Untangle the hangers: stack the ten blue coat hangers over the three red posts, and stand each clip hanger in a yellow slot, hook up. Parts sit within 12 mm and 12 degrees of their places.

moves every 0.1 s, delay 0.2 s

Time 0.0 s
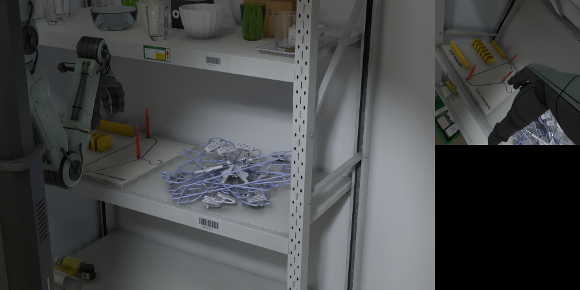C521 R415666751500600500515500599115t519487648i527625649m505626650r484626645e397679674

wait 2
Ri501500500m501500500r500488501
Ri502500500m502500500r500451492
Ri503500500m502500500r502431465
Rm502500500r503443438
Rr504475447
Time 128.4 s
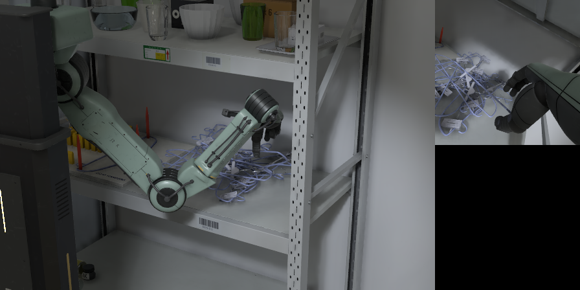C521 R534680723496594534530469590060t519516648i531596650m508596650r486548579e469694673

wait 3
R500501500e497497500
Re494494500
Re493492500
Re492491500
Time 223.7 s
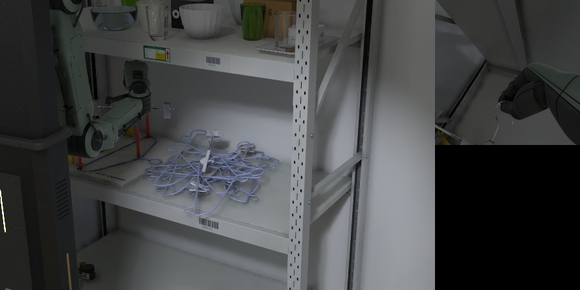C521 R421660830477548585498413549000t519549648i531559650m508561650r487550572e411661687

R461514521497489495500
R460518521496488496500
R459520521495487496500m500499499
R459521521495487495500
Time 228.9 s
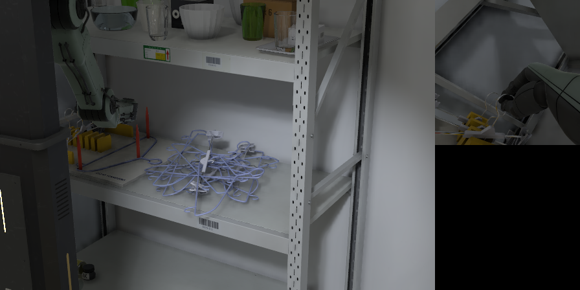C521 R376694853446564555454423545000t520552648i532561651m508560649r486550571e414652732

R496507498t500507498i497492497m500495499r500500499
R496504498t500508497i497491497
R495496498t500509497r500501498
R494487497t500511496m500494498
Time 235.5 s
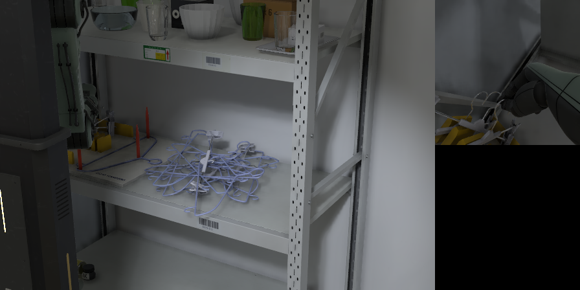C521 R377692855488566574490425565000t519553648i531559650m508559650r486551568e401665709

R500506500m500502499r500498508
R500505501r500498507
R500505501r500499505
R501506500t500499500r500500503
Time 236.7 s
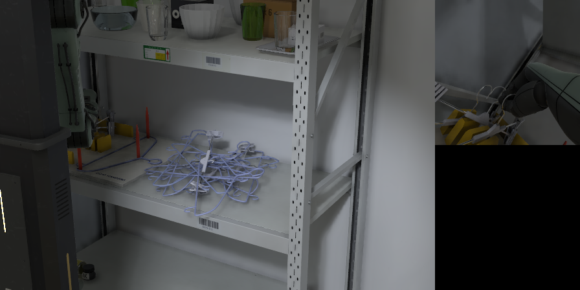C521 R377696855487565575490424564000t519553648i531559650m507560650r486549575e401665710

R500496499t501507498i498495498r500501497
R500494499t501506498i499496499r500501497
R500493500t500499500i500504500m500502499r500499500
R500493500r500498504
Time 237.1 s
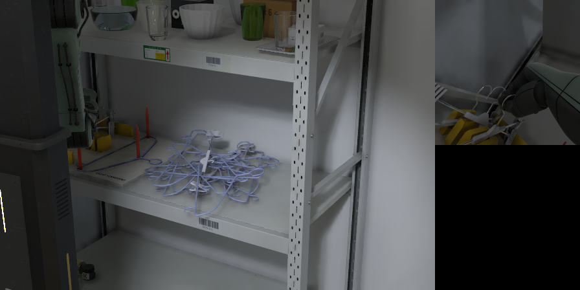C521 R377695855488565575490424564000t519551648i531558649m508559650r486551571e401665710

R500494500t500501500i499501499m500500499r500498506
R500494500t501509497i498494498m500495497r500500503
R500493500t501512495i498492497m499493496r500501498
R500492499t501510497i498493498m499494497
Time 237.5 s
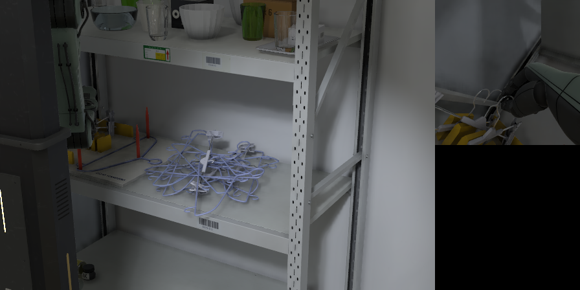C521 R377693856487565575490424564000t520553648i531563650m508562650r486549575e401665710

R500491499t500505498i498495498m500496498r500501497
R500491500t500499500i499494499m500496500r500501497
R500490500i499495499
R500490500r501500500
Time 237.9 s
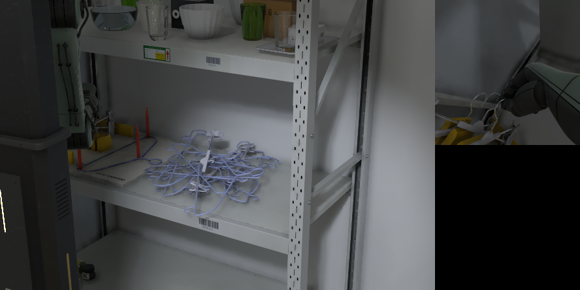C521 R377689855487565575489424564000t520553648i531562650m508561650r486550571e401665709

R500487500t501502499r500499502
R501485499i500498499
R501489499m500499499r500500502
R500495500t501503499i500499500r500500501
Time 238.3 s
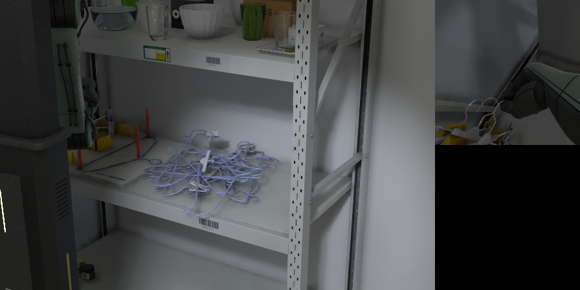C521 R377684856487565575490424564000t520549648i531558650m507559650r487550571e401665709

Rt500503498r500500501
Ri500501500m499500500
R500499500
hold
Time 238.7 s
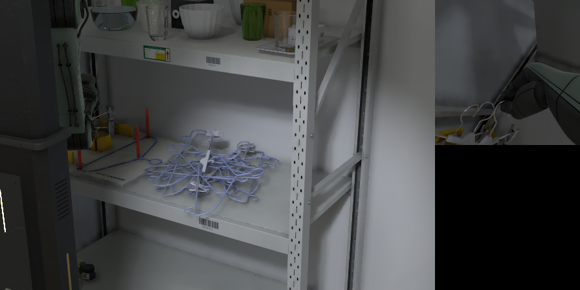C521 R377682855487565575490424565000t520549648i532558650m507559650r487550573e401665709

Ri501501500
Rt500503499
hold
Ri501502501
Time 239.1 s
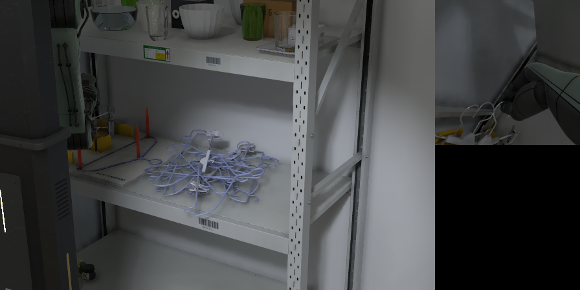C521 R377682855487565575490424564000t519548647i531557649m506558650r487550573e401665709

hold
Rt500502499
hold
hold
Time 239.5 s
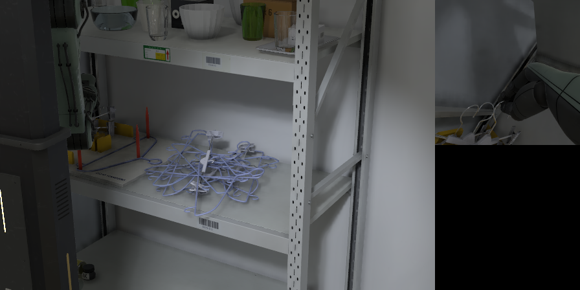C521 R377682855487565575490424564000t519549647i532559650m506559650r487550573e401665709

hold
hold
hold
hold
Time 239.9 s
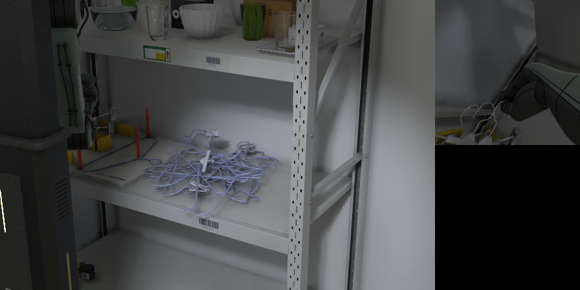C521 R377682855487565575490424564000t519549647i533559650m506559650r487550573e401665709

Ri499499500
hold
hold
hold
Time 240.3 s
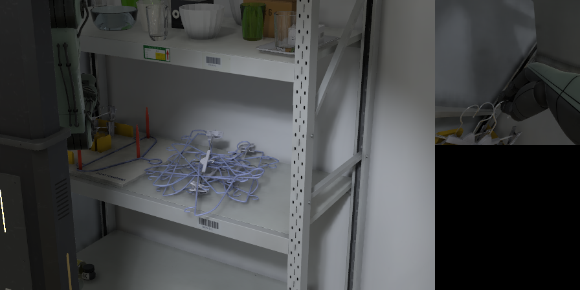C521 R377682855487565575490424564000t519549647i532559650m506559650r487550573e401665709

hold
hold
hold
hold
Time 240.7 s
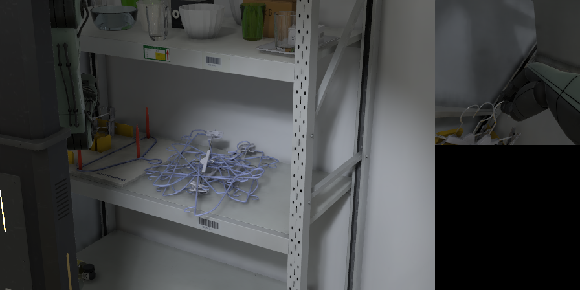C521 R377682855487565575490424564000t519549647i532559650m506559650r487550573e401665709

hold
hold
hold
Rt499502500
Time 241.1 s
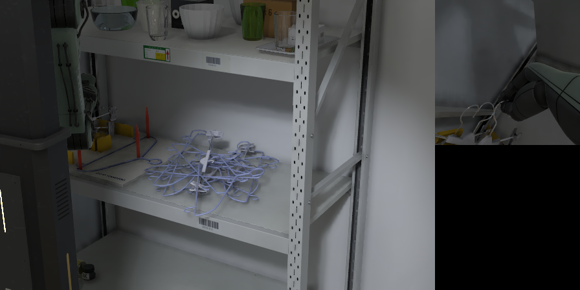C521 R377682855487565575490424564000t519549647i532559650m506559650r487550573e401665709

hold
Ri499498499
hold
hold
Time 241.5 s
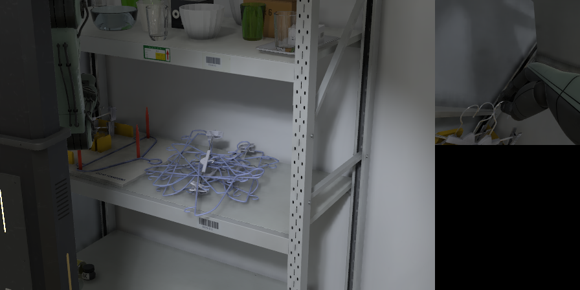C521 R377682855487565575490424564000t519549648i532559650m506559650r487550573e401665709

hold
Rt500502499
R500500499
R499501498500498500500
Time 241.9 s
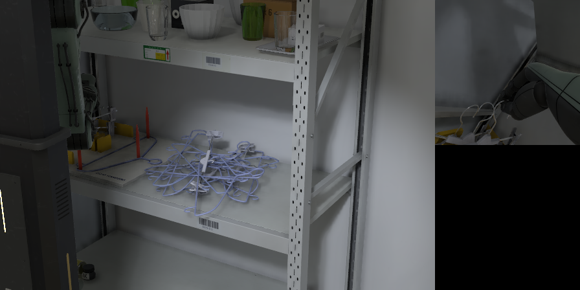C521 R377682855487565575490424564000t519549648i532559650m506559650r487550573e401665709

R499502498500496500500
R499502497500495500500
R498502496500494500500
R498502496500494500500
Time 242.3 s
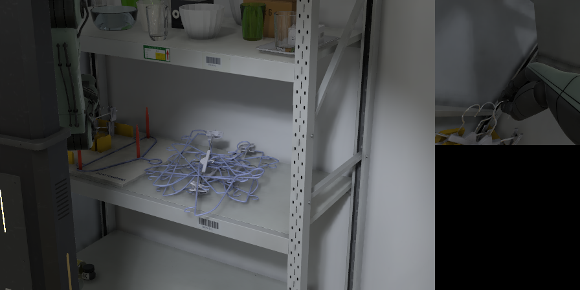C521 R377683855485565574487424564000t519549647i532559650m506559650r487550573e402666708

R498502496500494500500
R498504496500492500500
R498507495500491500500
R498509497500493500500
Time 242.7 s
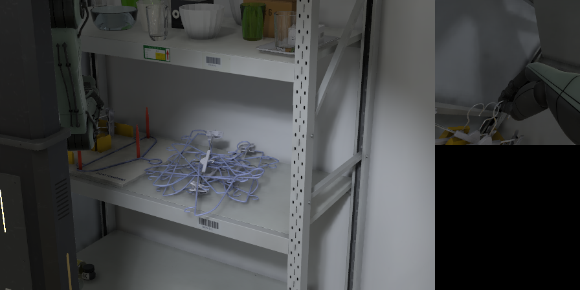C521 R376684853478565572481424562000t519549647i532559650m506559650r487550573e403666708

R499512498
R500514499
R500515500
R500515500
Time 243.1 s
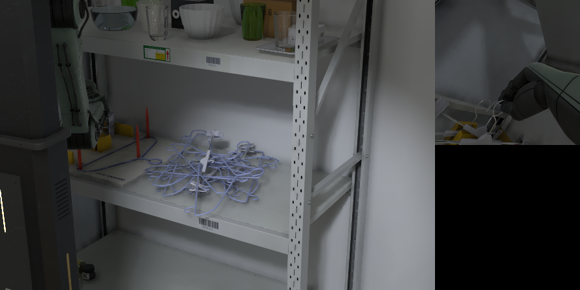C521 R375688851472565570476424561000t519549647i532559650m506559650r487550573e404665709

R500515500i500502500m500503500
R500512500
R500507500
R500503500
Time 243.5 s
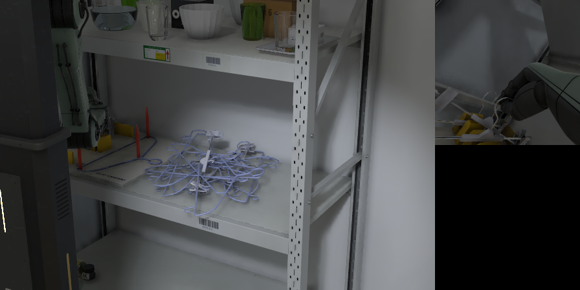C521 R375695852472565570476424561000t519550647i532561650m506560650r487550573e404665710

hold
Ri499499500m501500500
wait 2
R500499500
R500497500
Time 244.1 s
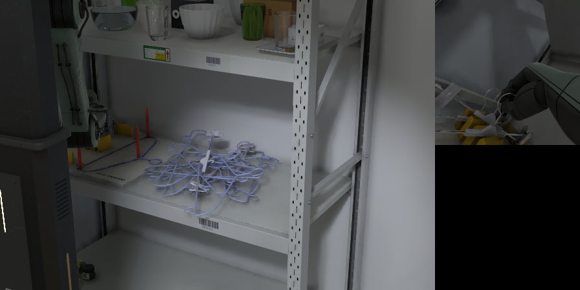C521 R375696852472565570476424561000t519551647i531562650m507562650r487550573e404665711

R500492500
R500486500
R500481500
R500479499i499496499m500498499
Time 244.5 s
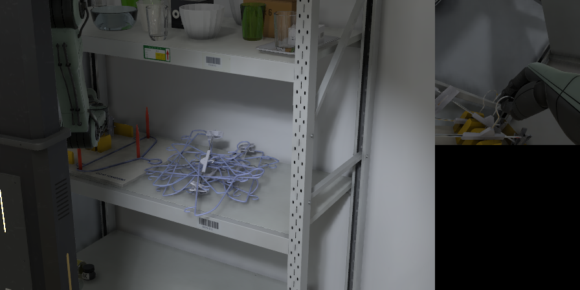C521 R375693852472565570476424561000t519551647i531562650m507562650r487550573e404665710

R502478499t499501500i499494498m500496499
R505478498499499500500i499495499
R513483494497498499500
R521491489496497498500
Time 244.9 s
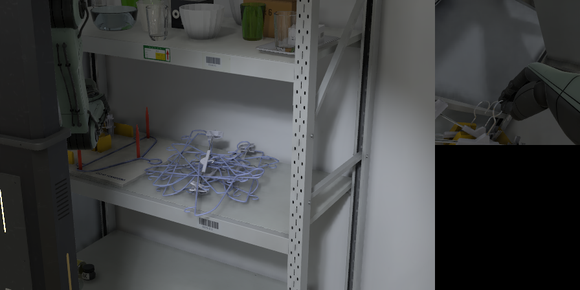C521 R376683851472566570475425561000t519549647i531559650m507560650r487550573e405665709

R527495487495496497500t500503499
R530496486494495497500
R529498486494495498500
R525499488494496498500m500498500
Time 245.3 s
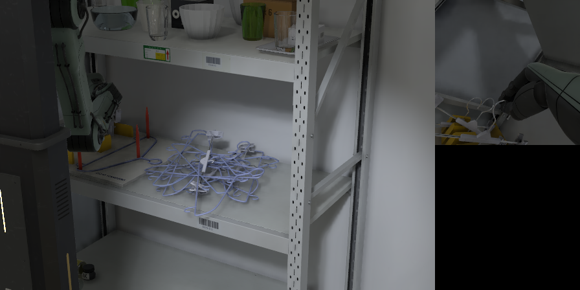C521 R387681845471572563469431565000t519549648i531559650m507559650r487550573e409666706

R517499492496497498500
R508499496498498499500
R502499499
R501499500t500503499
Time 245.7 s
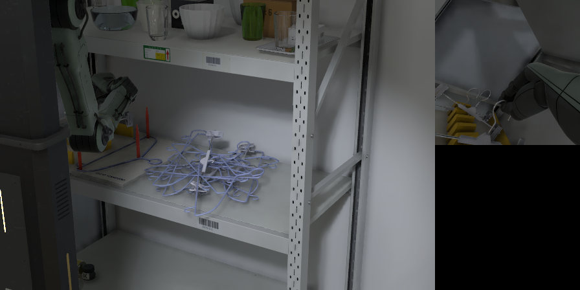C521 R394680841470576557464435567000t519549648i531559650m508559650r487550573e412666706

hold
hold
Rm499499499
Rt501508497i499495498m499496497
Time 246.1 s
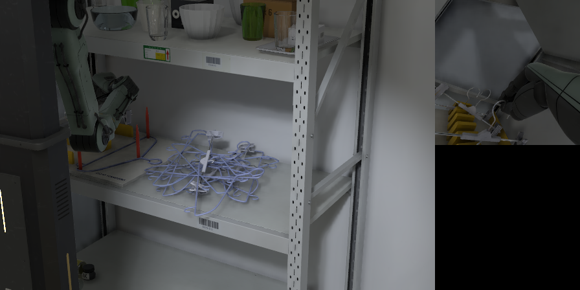C521 R395680841470576557464436568000t519549648i531559650m508559650r487550573e412666706

R500502501500498500500t502514495i498492497m499494496r500500499
R500504501500496500500t502515495m500493496r500501497
R500508502500493500500
R500512502500490500500t502514496i497493497r500501497
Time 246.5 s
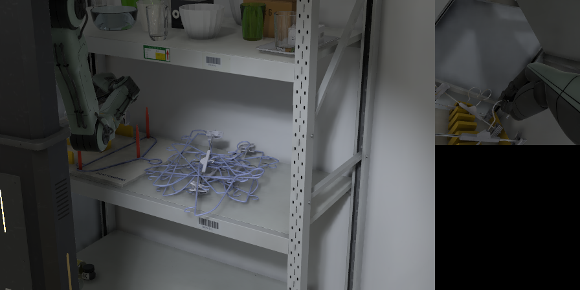C521 R395681841468576556462436566000t519550647i532558650m506558649r487550572e412666708

R500514501500492500500r500501497
R500514501500496500500t502514495
R500515500t502514495
R500514500t502515495m500492496
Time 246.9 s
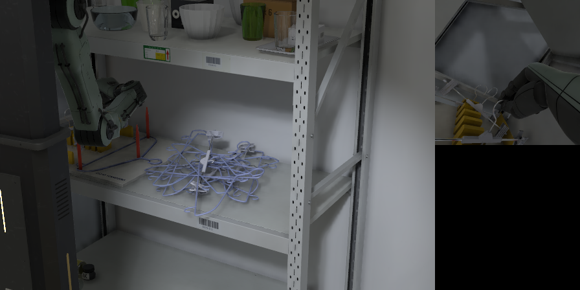C521 R394687842462576552455435562000t519551648i532558650m507559650r486552568e414663712

R501514500499499500500
R501513500499497500500
R500509500500492500500
R500505500500488500500
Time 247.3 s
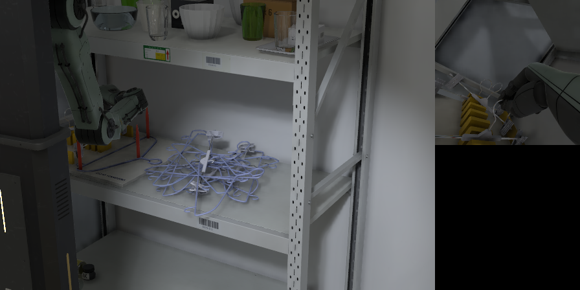C521 R394694842461577551454436561000t520552648i532559650m507559650r486552567e415663714

R501503501500486500500
R501503501500485500500
R500503501499485500500
R500502500499486500500
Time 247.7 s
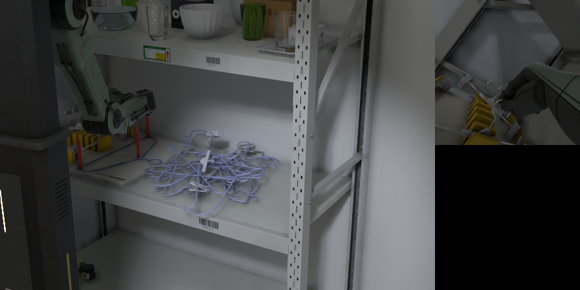C521 R394696842451576542442435550000t520552648i532559650m507559650r486552567e420656725

R501501500500489499500
R501501500500493499500
R500500500499497500500
hold
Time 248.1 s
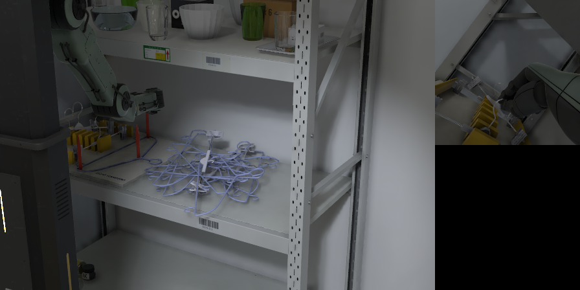C521 R394696841445576534434436539000t520552648i532559650m507559650r486552567e424648735

hold
R500500500t501514495m500492496
Rt501508497i498496498m500497497r500499502
Rt500495500i499505500m501508500r500497507
Rt500486501i499510500m500516502r500499508
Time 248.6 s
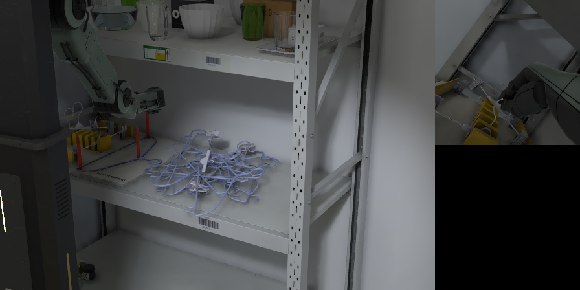C521 R394696841445577533434436540000t520552648i532560650m508559650r487551568e425647736

Rt499485501i499513500m500515501r500500508
Ri499512500m500508499r500499506
Rt500496500
hold
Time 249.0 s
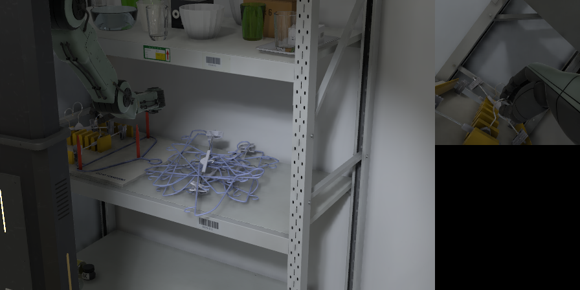C521 R394696841445577533434436540017t519538649i531573650m508575650r487549578e425647736

hold
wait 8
R501498499
R503496498
R507490496
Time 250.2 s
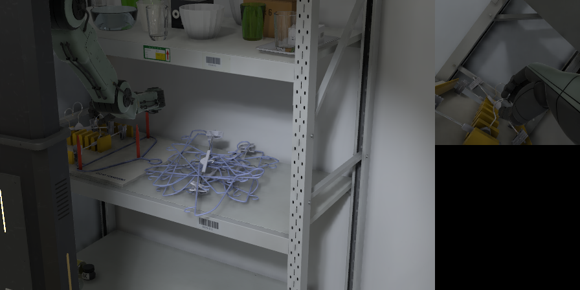C521 R394696841445577533434436540019t519537649i530576650m508575649r487548580e425647736

R510483495
R508477501498500498500
R501475511495501496500
R489478522493502495500
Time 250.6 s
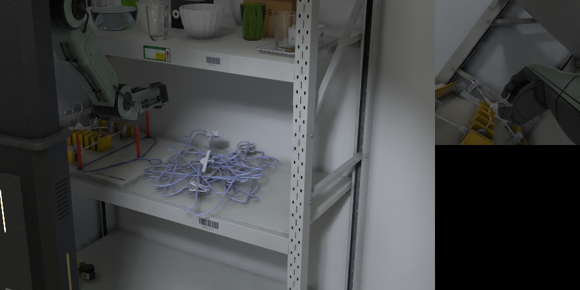C521 R397689840446578532434437541019t519537649i530576650m508575649r487548580e425649733

R478485530493504495500
R469492532494506496500
R464497530496508498500
R464498529499510500500
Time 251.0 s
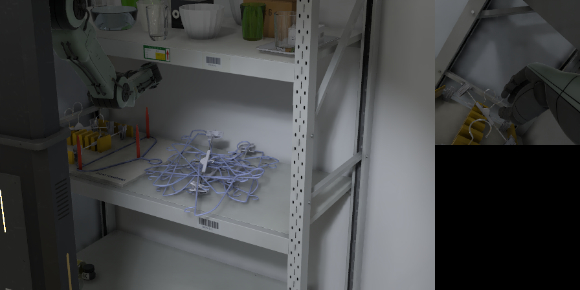C521 R389683852453584526432447551019t519537649i530576650m508575649r487548580e421642742

R467498529500511501500
R477498521501509501500
R488499512501505501500
R495500505501503501500
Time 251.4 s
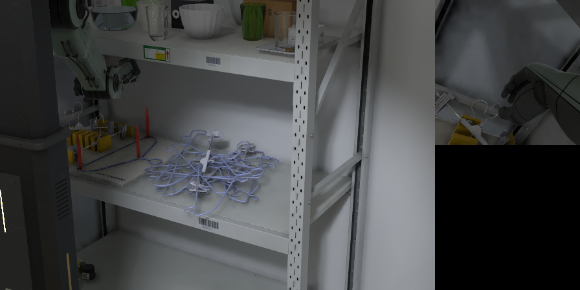C521 R376682864456585531440447560019t519537649i530576650m508575649r487548580e413639747

R499500501
hold
hold
hold
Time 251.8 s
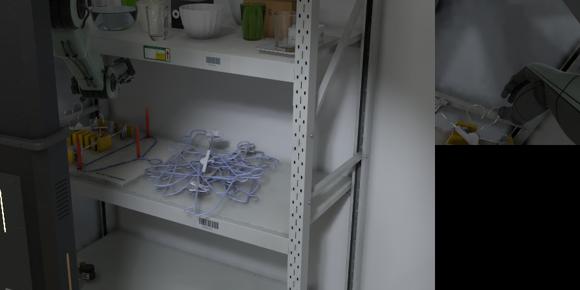C521 R374682865456584532442446562019t519537649i530576650m508575649r487548580e412639747

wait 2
R500499500e500506499
Re500511499
Re500513499
R500499500e500513499
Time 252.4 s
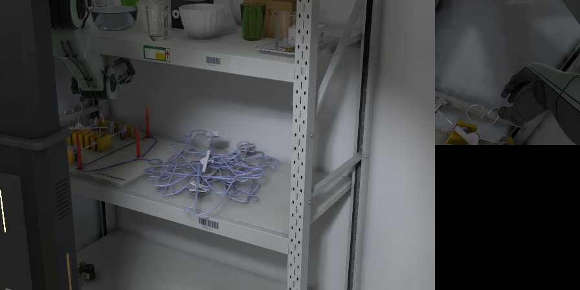C521 R374682865457584533442446561019t519537649i530576650m508575649r487548580e412642746

Re500515499
Re500516500
Re500517500
Re500518500
